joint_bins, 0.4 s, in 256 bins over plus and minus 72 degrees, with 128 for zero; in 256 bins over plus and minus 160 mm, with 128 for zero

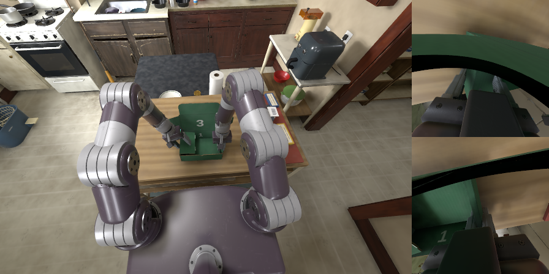R joints -9 53 7 106 0 22 12, 409 -133 946, -13 -2 -99, -5 -100 2, 13. L joints -4 39 30 89 47 34 -40, 435 70 982, -9 -41 -91, -2 -91 41, 62. Torso joints 852. Base. Head -6 58. Camera 12 -8 1714, 53 -5 -85, -10 -99 0

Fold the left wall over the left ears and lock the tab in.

128 128 128 128 128 128 128 0 111 151 111 120 64 139 202 136 128 128 128 128 128 128
